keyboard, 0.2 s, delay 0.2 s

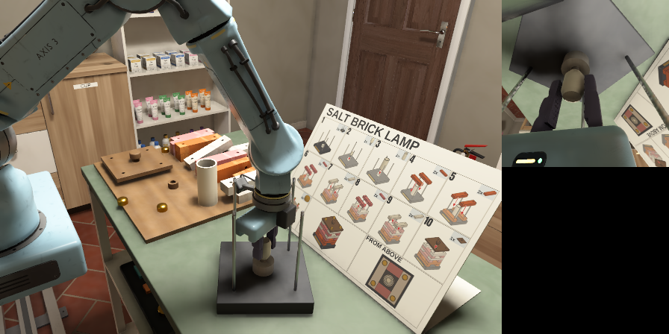R 43 459 578, -1 100 0, 62 0 78, 30. Base. Camera 544, 1 46 89, 100 -2 0

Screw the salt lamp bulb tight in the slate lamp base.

> d1 s3 e11 x7
